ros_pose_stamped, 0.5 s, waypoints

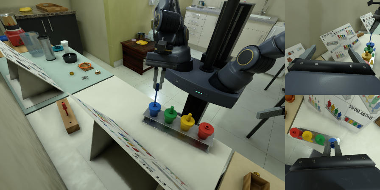R 459 -25 1015, 32 20 -93, 55 -83 1, 12. L 435 341 1078, 82 -57 -7, -56 -75 -35, 110. Base. Camera 830 218 1329, -58 -50 -64, -68 73 5
right_pose: {position: {x: 0.4592, y: -0.0252, z: 1.0149}, orientation: {x: -0.939, y: -0.285, z: -0.184, w: 0.052}}
right_gripper: {position: 0.0115}
left_pose: {position: {x: 0.4350, y: 0.3406, z: 1.0784}, orientation: {x: 0.646, y: -0.343, z: 0.676, w: 0.085}}
left_gripper: {position: 0.1100}
base: {forward: 0.0000, left: 0.0000, turn_left: 0.000}

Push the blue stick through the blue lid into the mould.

right_pose: {position: {x: 0.4570, y: -0.0249, z: 0.9878}, orientation: {x: -0.942, y: -0.286, z: -0.169, w: 0.047}}
right_gripper: {position: 0.0003}
left_pose: {position: {x: 0.4351, y: 0.3404, z: 1.0785}, orientation: {x: 0.646, y: -0.343, z: 0.676, w: 0.085}}
